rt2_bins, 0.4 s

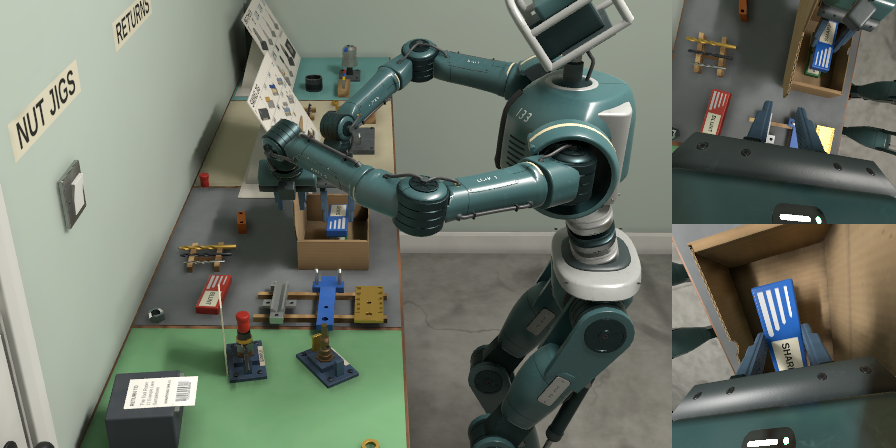R 510 -55 74, -1 16 -99, 100 9 0, 47. L 575 150 206, 5 -50 -86, -100 -9 0, 32. Base. Camera 265 1689 985, 13 -88 -47, -99 -13 -2

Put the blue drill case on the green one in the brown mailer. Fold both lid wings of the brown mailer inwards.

0 129 128 104 128 128 128 165 128 128 128 128 128 128 180 128 128 128
